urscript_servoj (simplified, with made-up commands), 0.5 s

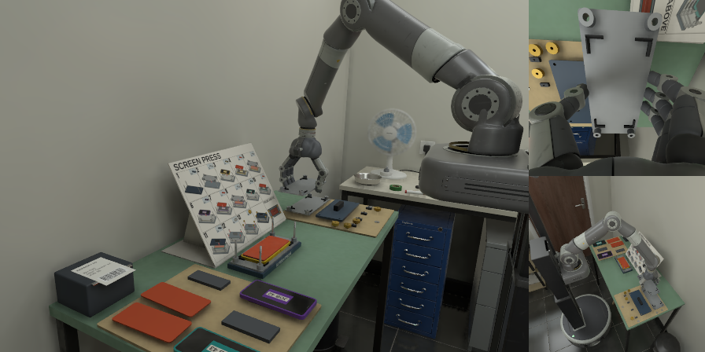R joints 12 49 -20 95 13 46 -57, 589 -270 120, 3 0 -100, 100 -2 3, 92, tips 0 -59 176, 30 56 178, 0 56 178, -30 56 178. Torso joints 876. Base. Camera 89 968 481, 46 -85 -24, -88 -48 2
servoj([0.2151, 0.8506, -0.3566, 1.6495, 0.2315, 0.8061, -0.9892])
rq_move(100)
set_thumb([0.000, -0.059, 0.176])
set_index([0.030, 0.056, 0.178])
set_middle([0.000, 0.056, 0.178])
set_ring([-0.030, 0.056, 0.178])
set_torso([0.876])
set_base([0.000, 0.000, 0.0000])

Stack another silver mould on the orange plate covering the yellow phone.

servoj([-0.0195, 0.7490, -0.3709, 1.8698, 0.2987, 0.6805, -0.8141])
rq_move(125)
set_thumb([0.000, -0.041, 0.175])
set_index([0.030, 0.045, 0.178])
set_middle([0.000, 0.045, 0.178])
set_ring([-0.030, 0.045, 0.178])
set_torso([0.877])
set_base([0.000, 0.000, -0.0001])
